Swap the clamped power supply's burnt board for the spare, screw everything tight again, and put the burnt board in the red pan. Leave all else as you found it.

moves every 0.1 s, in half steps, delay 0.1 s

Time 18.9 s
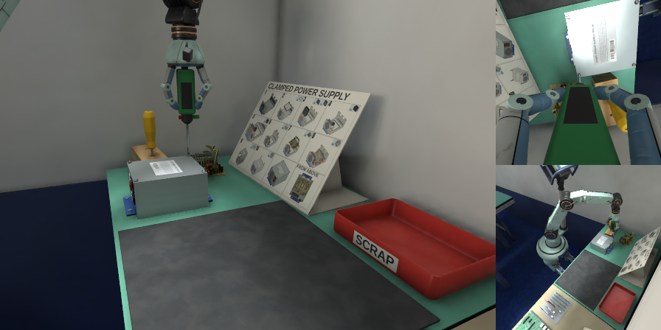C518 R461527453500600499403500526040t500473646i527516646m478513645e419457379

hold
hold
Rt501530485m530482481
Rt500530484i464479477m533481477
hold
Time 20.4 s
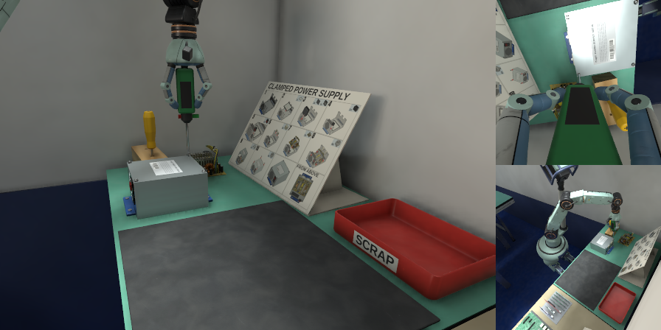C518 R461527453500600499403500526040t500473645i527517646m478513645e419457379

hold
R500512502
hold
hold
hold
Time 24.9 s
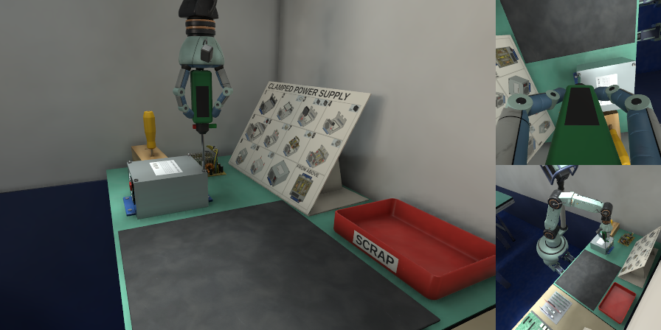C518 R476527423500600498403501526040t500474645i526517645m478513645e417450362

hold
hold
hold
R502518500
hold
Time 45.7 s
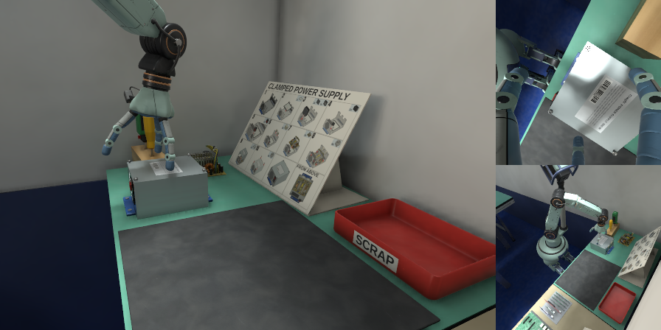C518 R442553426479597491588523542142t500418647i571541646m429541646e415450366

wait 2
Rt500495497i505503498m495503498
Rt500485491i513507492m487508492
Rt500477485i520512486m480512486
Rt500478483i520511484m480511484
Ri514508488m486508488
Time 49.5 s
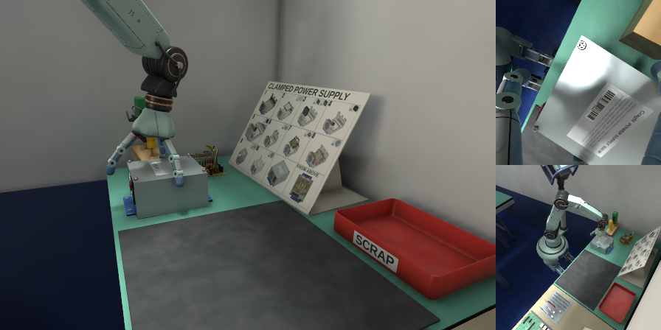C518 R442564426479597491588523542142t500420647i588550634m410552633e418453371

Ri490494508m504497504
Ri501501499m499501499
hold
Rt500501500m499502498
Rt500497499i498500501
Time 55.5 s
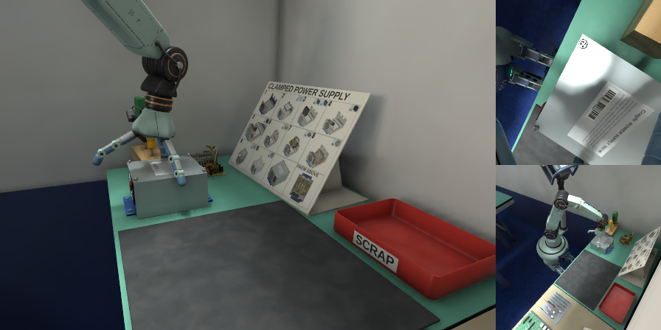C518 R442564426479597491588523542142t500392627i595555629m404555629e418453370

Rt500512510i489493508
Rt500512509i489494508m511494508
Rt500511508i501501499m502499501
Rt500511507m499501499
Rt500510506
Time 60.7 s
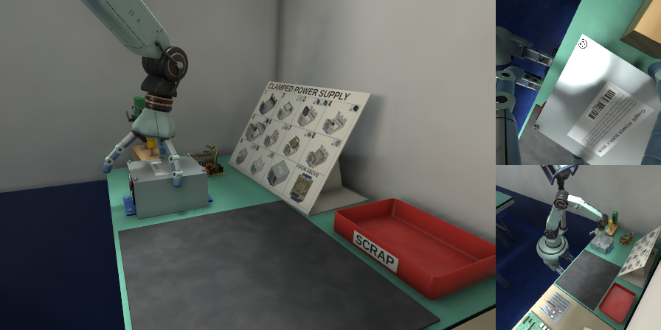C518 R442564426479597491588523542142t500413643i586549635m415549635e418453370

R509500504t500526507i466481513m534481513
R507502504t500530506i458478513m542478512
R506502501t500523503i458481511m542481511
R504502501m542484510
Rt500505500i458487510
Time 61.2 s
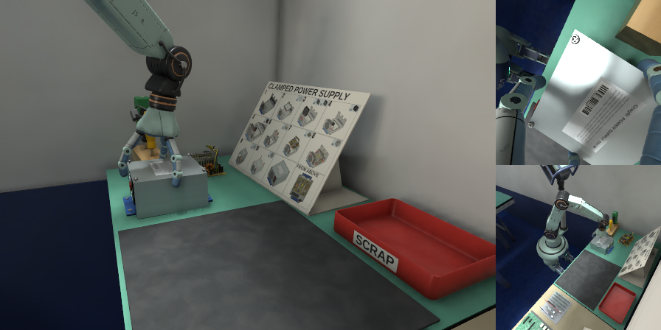C518 R444564427480597491588522542141t500444651i583536639m419536640e419454371

hold
Ri458489510m542489509
hold
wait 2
R500498500t500506500
R500496500m542490509
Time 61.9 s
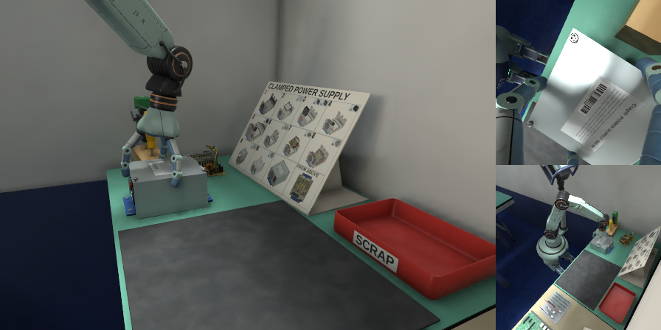C518 R444564427480597491588522542140t500444651i583535639m419534640e419454371

R500492500
R500488500
R500484500
R500486500
R500490500i458490510
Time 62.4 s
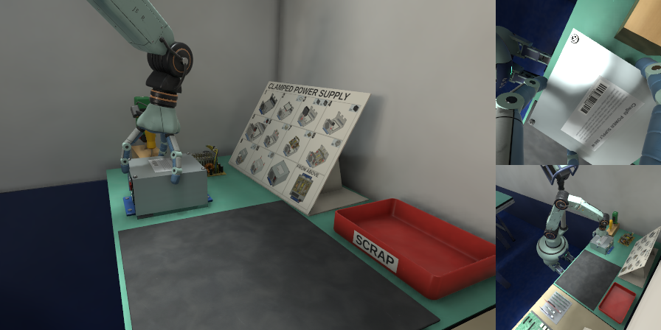C518 R444561427479597491588523542140t500444651i583535639m419535640e419454371

hold
hold
R500496500
hold
R500486500
R500476500
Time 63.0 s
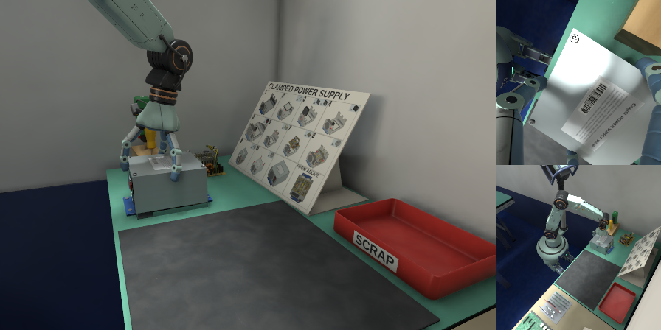C518 R444560427479597491588523542140t500444651i583535639m419535640e419453370

R500470500500500498500m542491509
R500468500
R500466500
R500466500
R500466500i457491510
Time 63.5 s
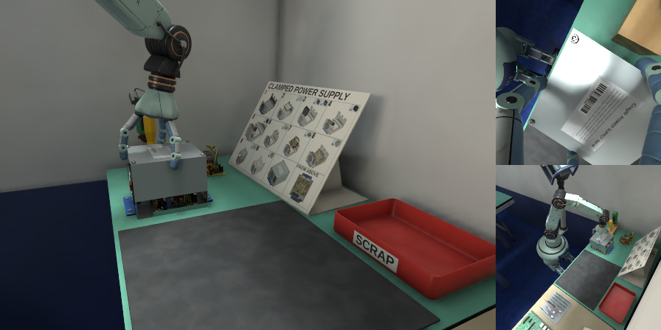C518 R444553427480597491588522542140t500444651i583535639m419535640e416451367

R500466500
R500468500
R500464500
R502462499500502500500
R508462494500504500500
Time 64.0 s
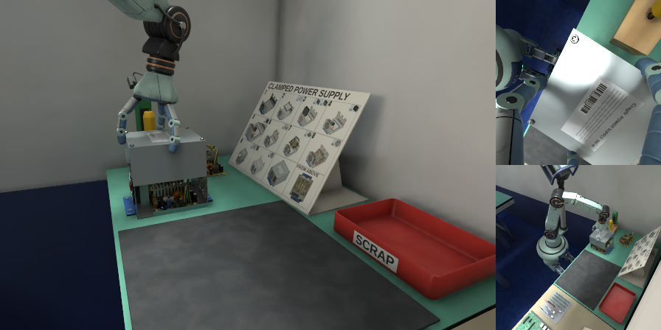C518 R444543427480598491588522542140t500444651i582535639m419535640e414450364

R527474480500514500500
R548488464500524500500
R558496454500530500500
R565498450500532498500m543492509
R568498448500534498500
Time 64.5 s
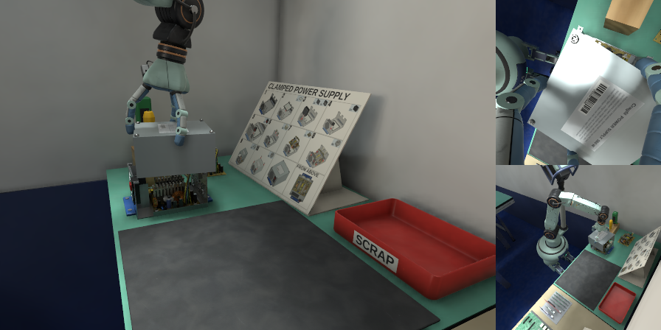C518 R453538420478597494593523527140t500444651i582535639m419535640e414449361

R568498448498534500500
R566500448498534500500
R566500448499534498500t500505500
R565498450500534498500
R568498448500534498500i457492510
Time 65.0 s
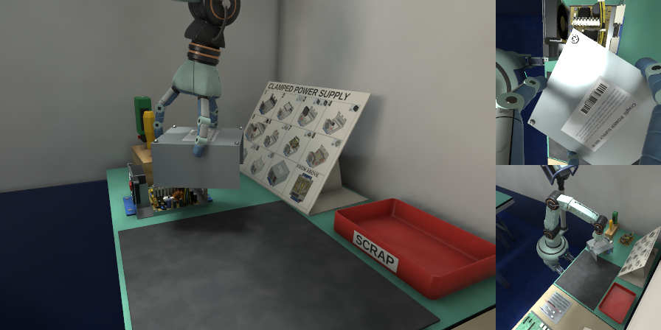C518 R471538406477597502597523496140t500444651i583535639m419535640e418449358

R568498448499534498500
R565498450499534498500
R565498450499534498500
R566500448499534498500
R566498448500536498500
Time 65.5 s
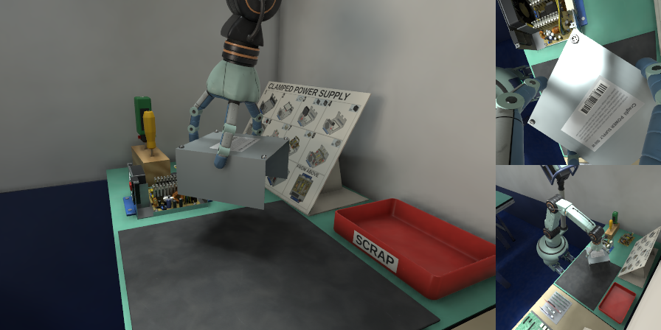C518 R490538392479597509591523464140t500444651i583536639m419535640e426452356

R563498449500534498500
R566498448499534498500
R565498450499534498500
R565500450499534498500
R566502448500534498500
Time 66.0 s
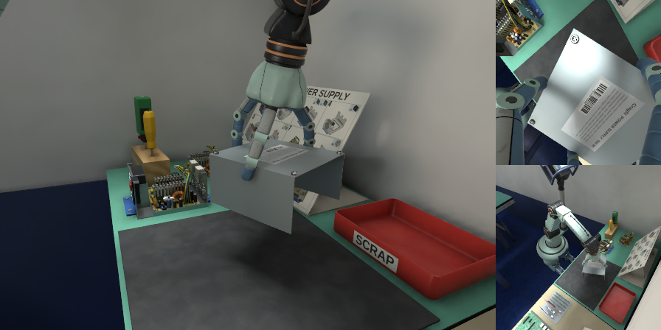C518 R508538378484597516574523436140t500444651i583536639m419535640e436457353

R563508449500532500500
R558518454498530500500
R538536470499522498500
R520552484499512498500
R508560494
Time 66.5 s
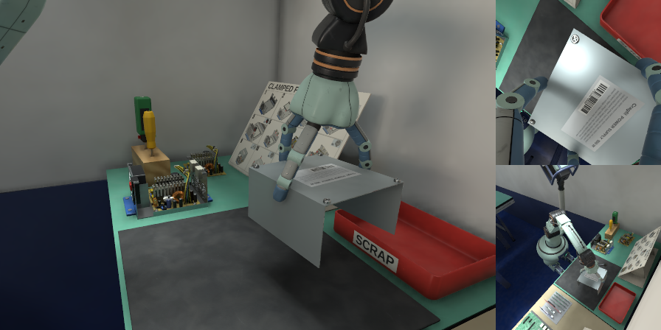C518 R524543366488597519553523418140t500444651i583536639m419535640e447465349

R500562498
R498556500500500498500
R500544500
R500522500
hold
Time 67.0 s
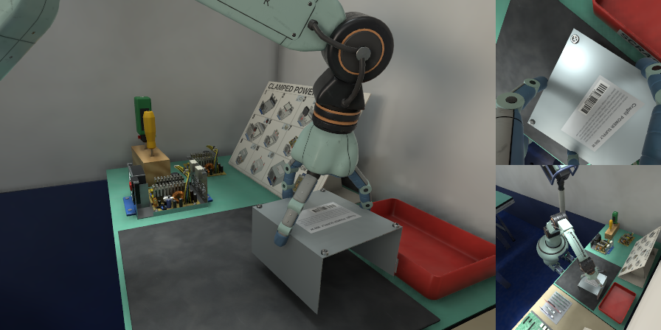C518 R525559365489597520551523417140t500444651i583536639m419535640e450469349

hold
R500498500
Rm543493508
R500500500
R498504500
R498508500
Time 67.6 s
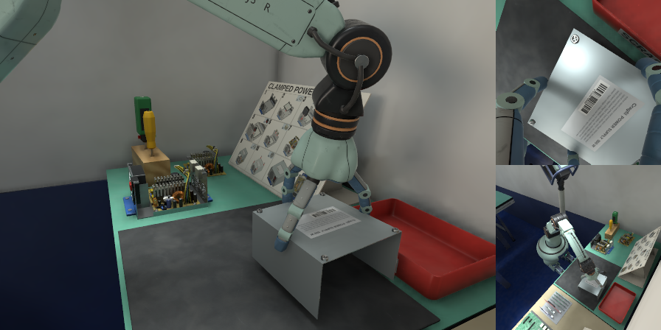C518 R525560365489597520552522417140t500444651i583536639m419535640e451469349

R498508500i456492509
R500508500
R500508500t500504500
R500506500
R500504500
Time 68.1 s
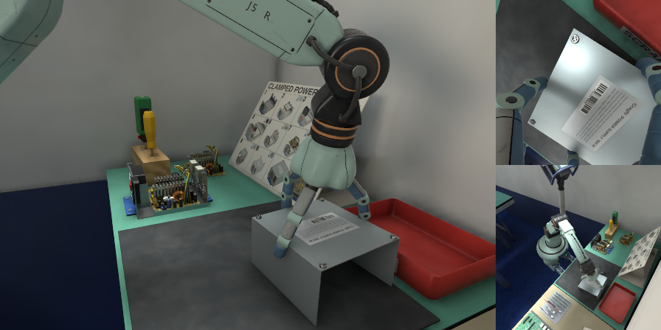C518 R525563365489597520552522417140t500444651i583536639m419535640e451470349

R500502498
R500502498
hold
Ri456493510m542493509
hold
R498500500
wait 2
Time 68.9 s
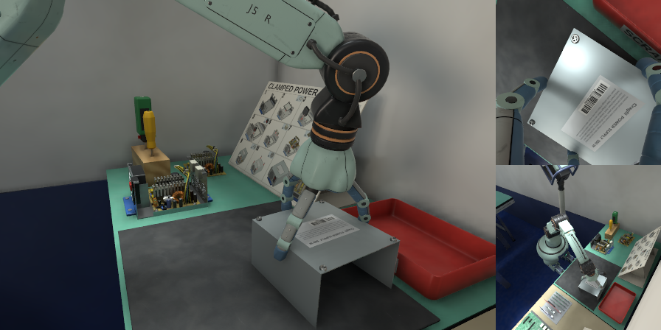C518 R525563365489597520552522417140t500444651i583536639m419535640e451470349

R500502500t500502500i479493508m520493507
Rt500499500i500500501m500500501
Rt500498501i502501499m498501500
Rt500496501i503503498m497503500
Rt500480497i509510494m493508496
Rt500463486i512513491m486514488
Rt500460480i509516490m484520483
Rt500468481i503510495m492514491
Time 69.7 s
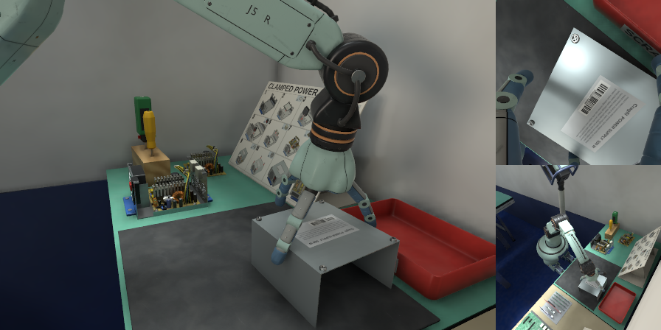C518 R525564365489598520552522417142t500416644i595547632m407545633e451470349

Rt500482487m499507497
Ri499502500m503501502
Rt500497497i499501500
hold
hold
Rm501499501
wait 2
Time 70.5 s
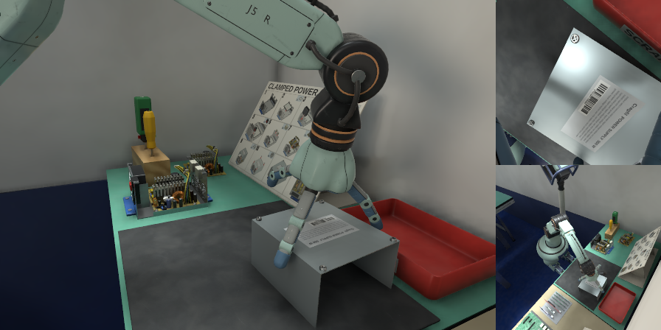C518 R525564365489597520552522417142t500391627i595555629m404555628e451470349

R500454500t500512510i489493508m512493508
R497410503500498498500
R485400513501486496500t500511509i489494508m511494507
R472412524501472494500t500512509i491495507m509495507
R453438540502456492500t500511508i489494508m509495508
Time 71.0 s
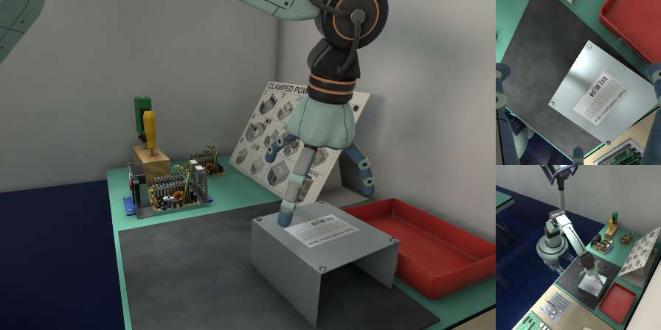C518 R523546367490598519558521422142t500403637i584548637m416548637e446465349

R438466553502442490500t500512507i489494507m509495507
R433478558503436488500t500511505i489494506m511494507
R431480558503434486500t500509502i491495503m512493504
R428480559503434488500t500506501i493496502m510494502
R430480559503434488500t500504500i488493501m511494501
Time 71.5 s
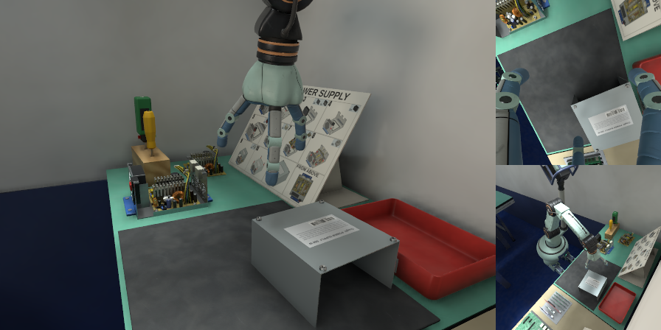C518 R506537382492598516593513466142t500421646i569540646m431540646e430454353

R430480559503432488500t500503500i489493500m511494500
R431480558502434490500t500504500i489494500m511494500
R433482558502436492500t500510500i490494500m510494500
R432482560502434490500t500510500i489494500m510494500
R430480559502434490500t500510500i489494500m511494500
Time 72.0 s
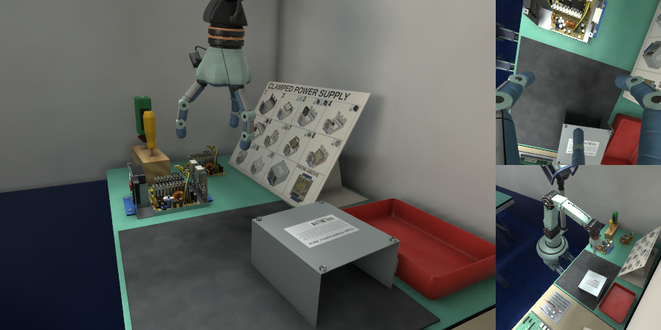C518 R486532398493599513596502529113t500430647i554531646m447531647e416448353

R430480559502434492500t500508500i489494500m510494500
R430480559502432492500t500509500i489494500m510494500
R433480558502434492500t500509500i496497500m504497500
R428480559501434494500t500510500i496497500m504497500
R431482558501434494500t500510500i497498500m504498500
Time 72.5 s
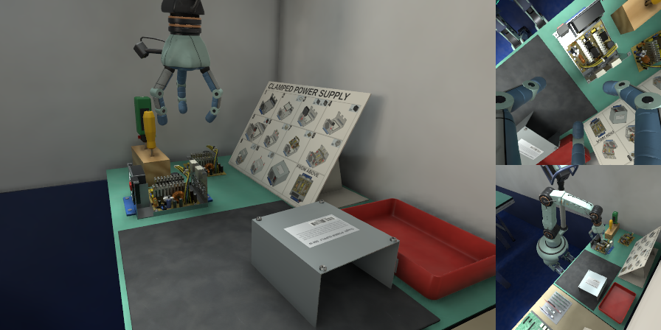C518 R467526414495599510558494581084t500444647i540523646m459523647e408445351

R432482560501434494500t500510500
R432482560499434494500t500502500i495497500m505498500
R436484563499434494500t500511498i483490496m517490496
R439486566501434494500t500504499i495497499m505497499
R449490566501436496500t500515498i488493497m513492497
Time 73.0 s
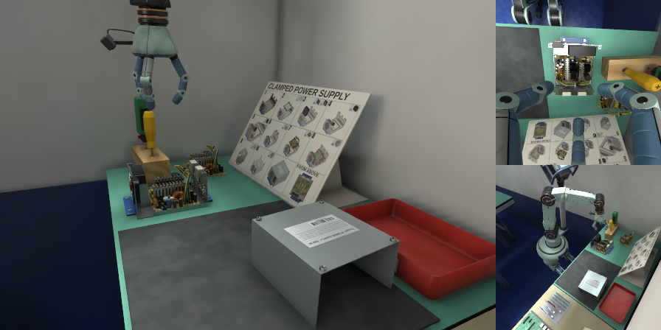C518 R448521431497600507498493600059t500457646i530517645m470517645e406445352

R458494566501440496500t500499501i510506502m491505502
R463498567499444498500t500497501
R467498568499446498500
R471500571501446496500
R471500569501446496500
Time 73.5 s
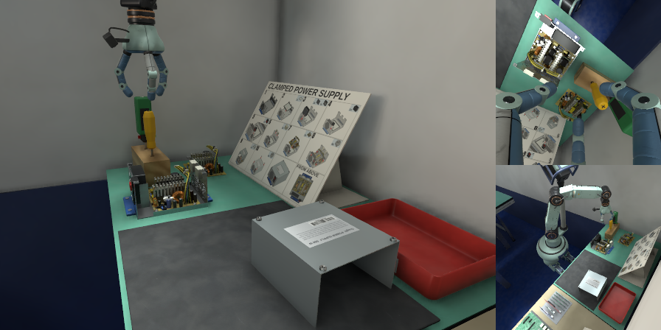C518 R437520449498600504444496583068t500457646i537521647m464521647e409448364

R471500571499444498500
R471500571499444498500
R469500571500444498500
R469500571500444498500
R468502573499444498500
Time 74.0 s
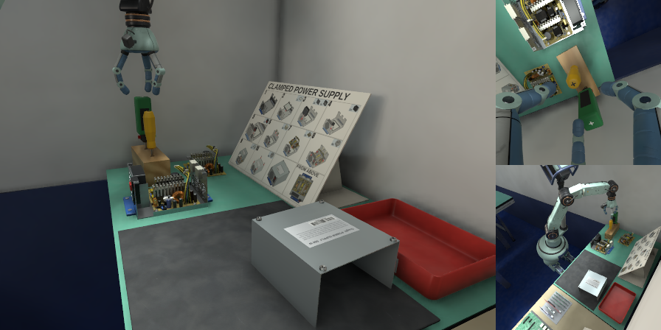C518 R429519469499600502410498543070t500457646i537522647m463521647e410455382

R468502573499444498500
R474502559498454500500
R482500539500468500500
R491500520502484500500
hold
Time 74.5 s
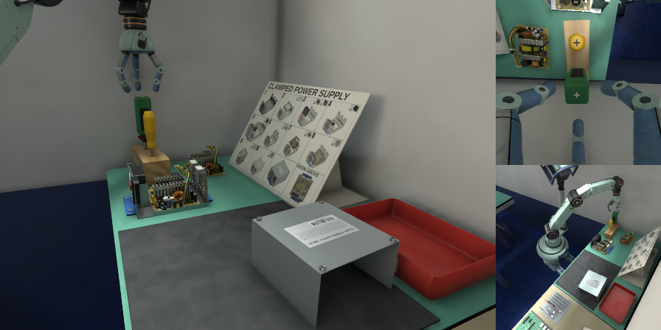C518 R422520484500600500400500502070t500457646i537522647m463521647e408466399

hold
hold
R504516501t500505500i496498500m504498500
R506532501
R504546499t500505500i496497500m504498500
R502554499i496498499m504498499
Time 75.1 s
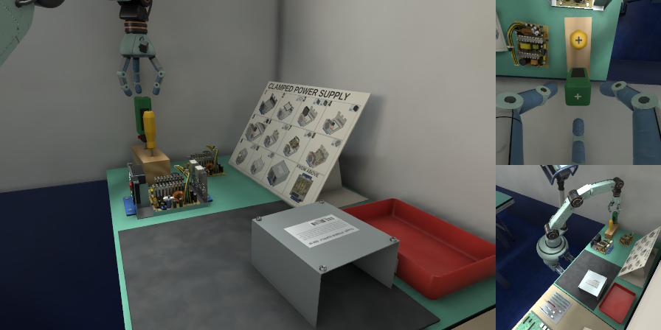C518 R423523485500600500400500502064t500460647i535520647m465520647e408467399

R500556500t500510498i487493497m513493497
R500556500t500504499i495497499m505497499
R500558500t500499501i501501501m498501501
R500558500i506503502
R500554500t500496501
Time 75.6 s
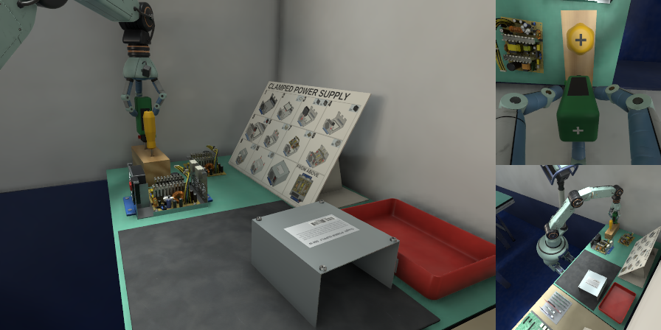C518 R423538485500600500400500502049t500466646i528517646m473516646e409467399

R500540500t500499500i502501500
R500522500
hold
hold
hold
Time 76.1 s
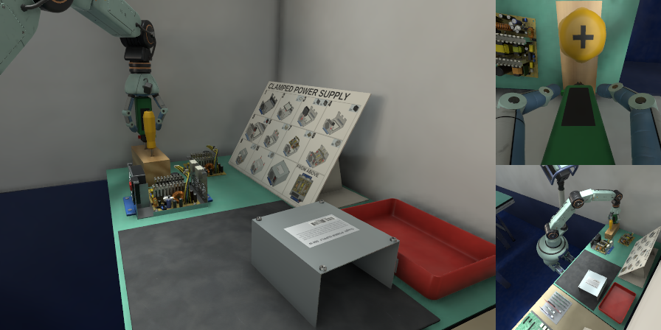C518 R423548485500600500400500502058t500463647i532519646m468518647e410468401

R499498498t500505500i496497500m505497500
hold
Rt500505500
Rt500505500i496498500m505497500
Rt500506500i496498500m505497500
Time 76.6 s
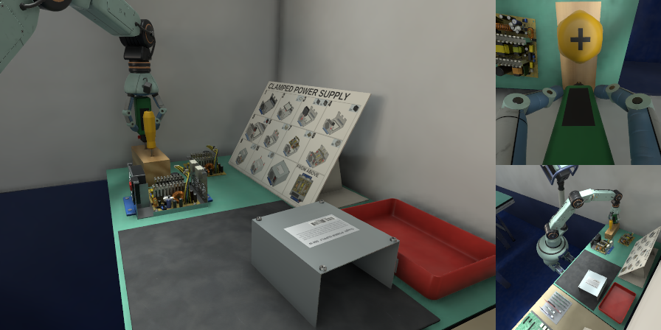C518 R423547484500600500400500502048t500468647i529517646m473516647e410468400

Rt500500499i501500500
R500500500t500507497i492495497m508495496
Rt500519492i477486489m522487488
Rt500530486i465480479m533481478
Rt500531485i463478476m535480476
Rm534480477
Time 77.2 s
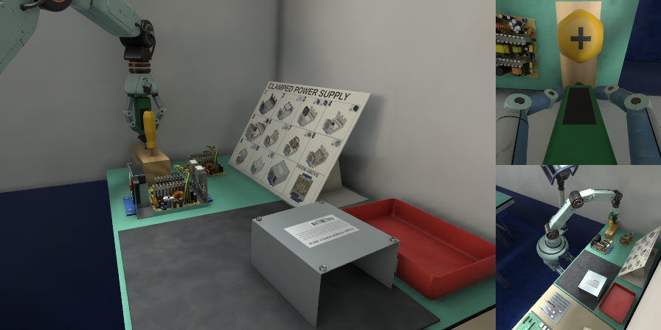C518 R423548484500600500400500502041t500471646i526516646m477513646e410468400

hold
Rm533481478
hold
R500496500
R500494500
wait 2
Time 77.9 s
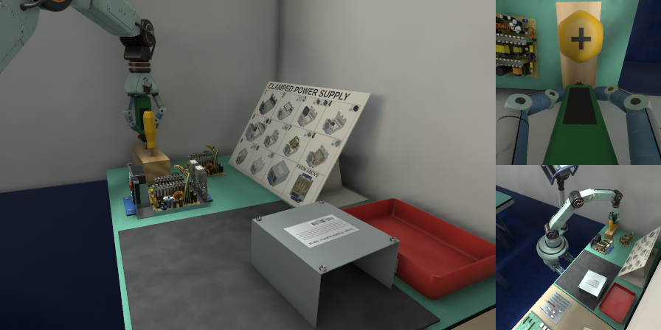C518 R423547484500600500400500502040t500472646i526516646m477513645e410468400

Ri465477477
hold
R500488500
R500468500
R500448500
R498432500
R500424500i465476476m533482478
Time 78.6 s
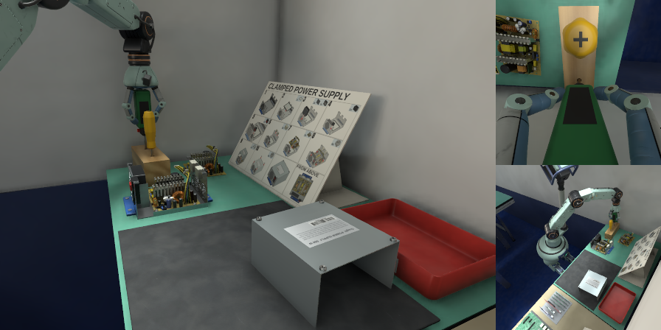C518 R423541484500600500400500502040t500472646i526516646m478513645e409467399

R502418499
R518428492
R547452482498502500500
R570474473
R576490467500502500500
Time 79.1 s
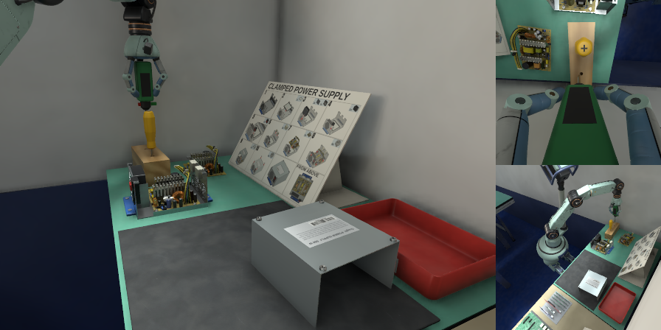C518 R428522482500600500400500503040t500472646i527516646m478514645e410466398

R572496456500504498500
R563500441
R555500431498502500500
R547498423498504500500
R542498419
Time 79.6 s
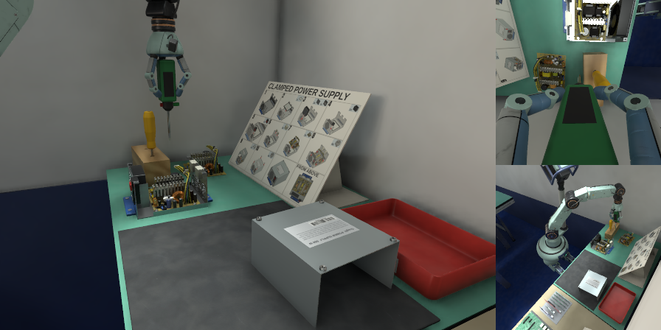C518 R446522469500600499400500505040t500472646i527516646m478514645e416461388

R539500421
R531516438498502500500
R519542465
R508562483
R501566494
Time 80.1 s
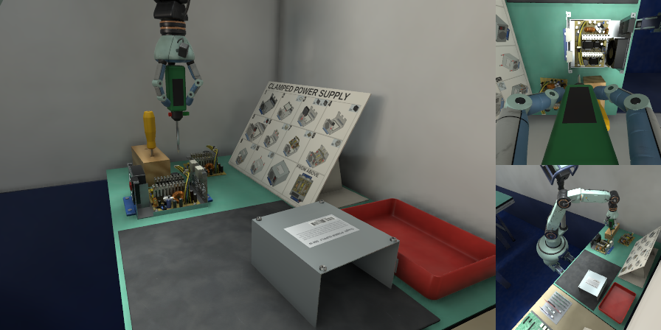C518 R456527451500600499400500507040t500472646i527515646m478514645e416454375

R500562500
R500552500
R500532500
R500512500
Ri465476476m532481479
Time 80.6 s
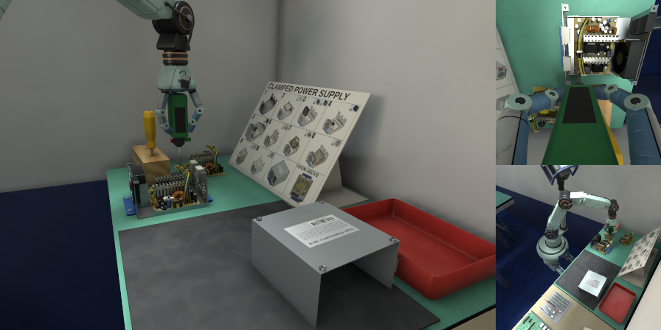C518 R456542451500600498400500507040t500472646i527515646m478514645e418456377

hold
hold
R498506500
R498512500499500498500
R498514500
R498512500
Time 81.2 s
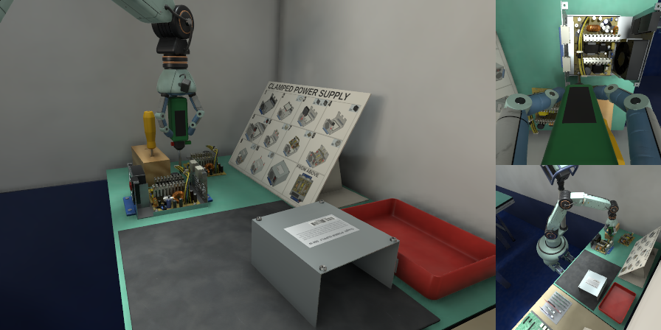C518 R456544450501600498400501507040t500472646i527515646m478513645e418456377

R500512500i464476475m531482480
R500512500
R500510500
R500510500
R500514500
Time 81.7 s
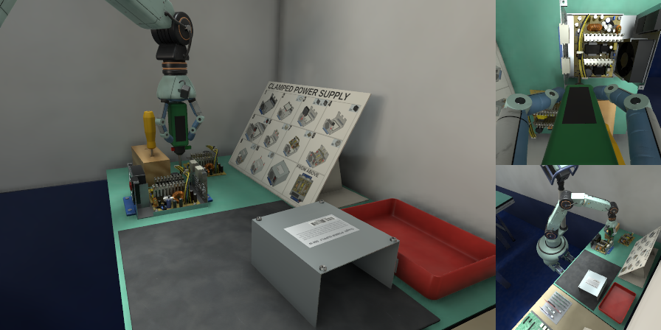C518 R456547451502600498400502507040t500472646i527515646m478513645e419457378

R500514500
hold
R500516500
hold
Ri464479478m533480477
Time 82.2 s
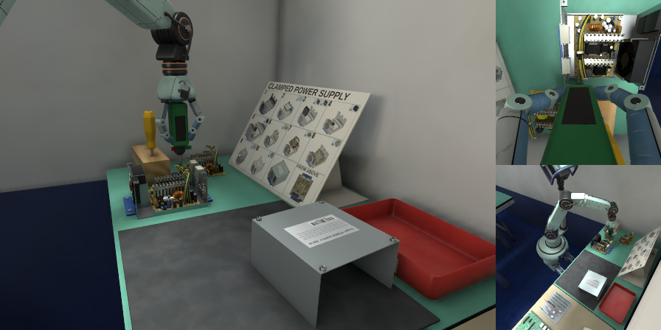C518 R456547451502600498400502507040t500472646i527515645m478513645e419457378

hold
hold
hold
hold
hold
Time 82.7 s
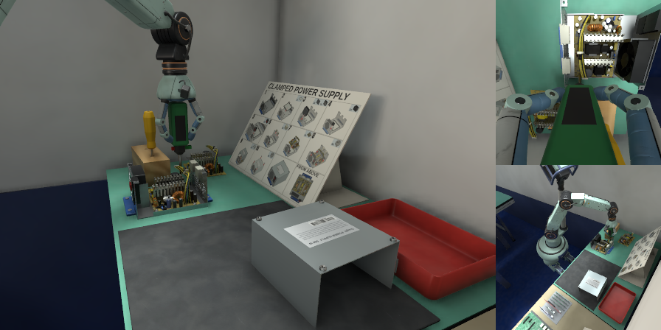C518 R456547451502600498400502507040t500472646i526516645m478513645e419457378

R500516500
hold
hold
hold
hold
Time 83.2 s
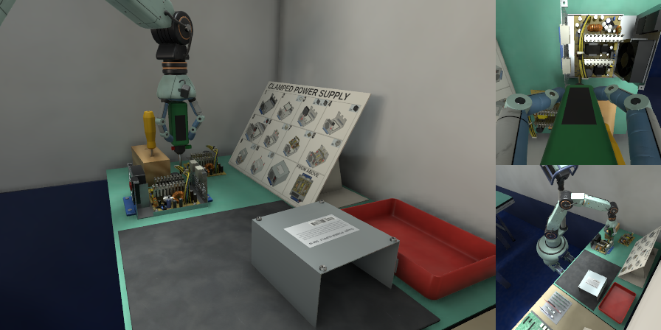C518 R456547450502600498400502507040t500472646i526516645m478513645e419457378

R498516500
hold
hold
R500516500
hold
